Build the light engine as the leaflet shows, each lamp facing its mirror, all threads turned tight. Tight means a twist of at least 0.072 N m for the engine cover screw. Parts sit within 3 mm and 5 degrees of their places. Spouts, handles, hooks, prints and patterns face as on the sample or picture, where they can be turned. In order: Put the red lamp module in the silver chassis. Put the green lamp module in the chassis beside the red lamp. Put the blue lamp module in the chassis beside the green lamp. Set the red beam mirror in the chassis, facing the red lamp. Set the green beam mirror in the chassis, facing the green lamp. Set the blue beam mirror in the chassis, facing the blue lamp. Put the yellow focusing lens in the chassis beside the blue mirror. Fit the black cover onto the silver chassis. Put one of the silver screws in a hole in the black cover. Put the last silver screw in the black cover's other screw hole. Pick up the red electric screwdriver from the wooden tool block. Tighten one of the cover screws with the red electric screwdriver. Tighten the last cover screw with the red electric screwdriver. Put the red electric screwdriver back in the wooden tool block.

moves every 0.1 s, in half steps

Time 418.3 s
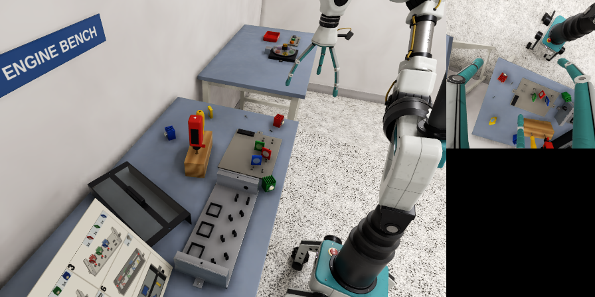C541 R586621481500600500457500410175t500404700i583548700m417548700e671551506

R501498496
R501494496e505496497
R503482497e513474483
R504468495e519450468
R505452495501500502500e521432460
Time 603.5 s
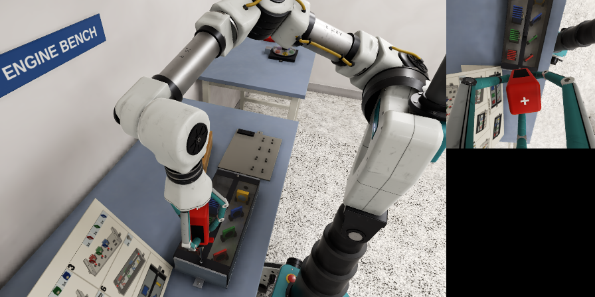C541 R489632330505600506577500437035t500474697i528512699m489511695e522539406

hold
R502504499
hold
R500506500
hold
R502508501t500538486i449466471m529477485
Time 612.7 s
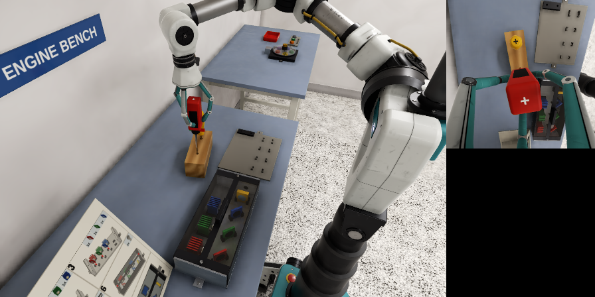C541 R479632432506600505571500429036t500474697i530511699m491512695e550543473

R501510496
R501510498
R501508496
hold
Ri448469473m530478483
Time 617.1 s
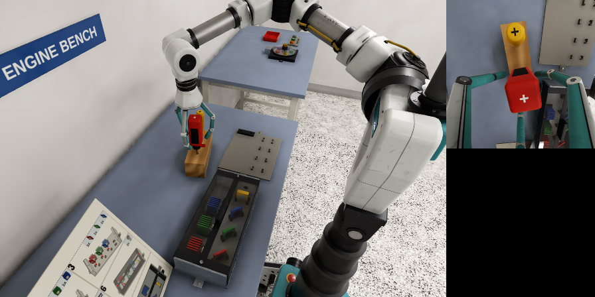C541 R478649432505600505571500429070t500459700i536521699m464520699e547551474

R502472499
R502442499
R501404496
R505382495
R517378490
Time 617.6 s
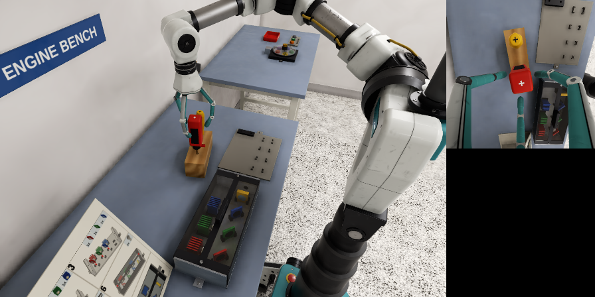C541 R479634432505600505571500429070t500459700i536521699m464521699e550545474

R535388485
R555412480
R566436477e544464514
R564462478e538474514
R551478481e530484512
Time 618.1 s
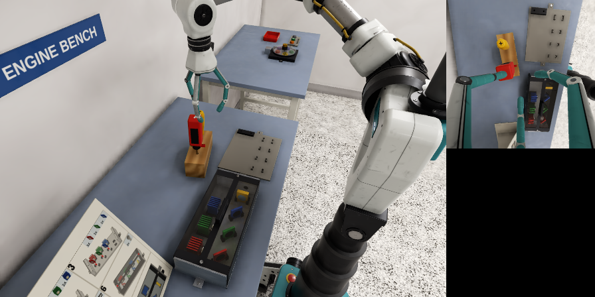C541 R490618428504600505571501429070t500459700i536521699m464521699e558536476

R531490486e516494509
hold
hold
hold
hold
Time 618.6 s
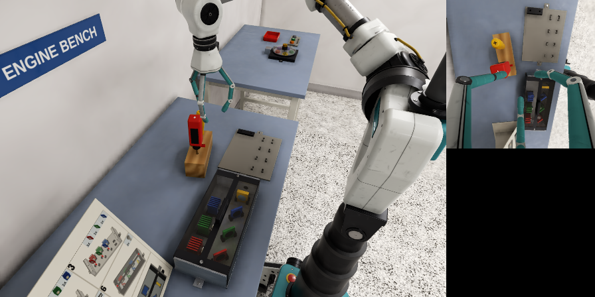C541 R493618427505600505571500429070t500459700i536521699m464520699e560535476

hold
hold
hold
hold
hold
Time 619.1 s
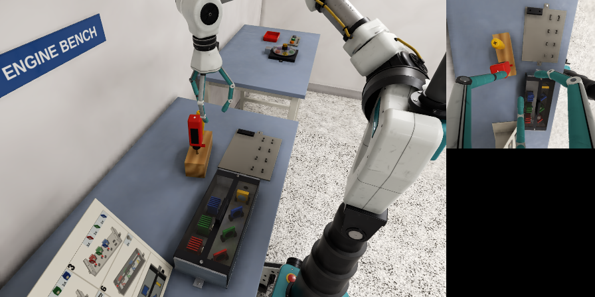C541 R493618427505600505571500429070t500459700i536521699m464520699e560535476

done
